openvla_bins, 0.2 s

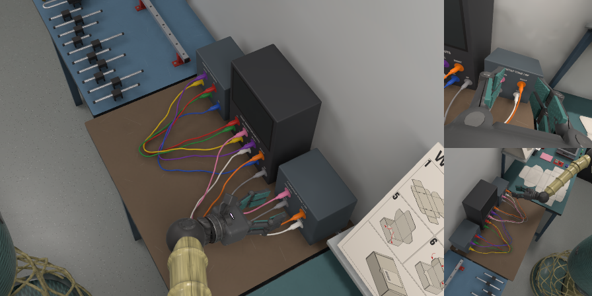R 113 147 1304, 83 -21 51, 49 73 -48, 60. Camera 1333, 0 -55 -83

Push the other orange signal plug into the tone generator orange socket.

99 119 127 128 128 128 137
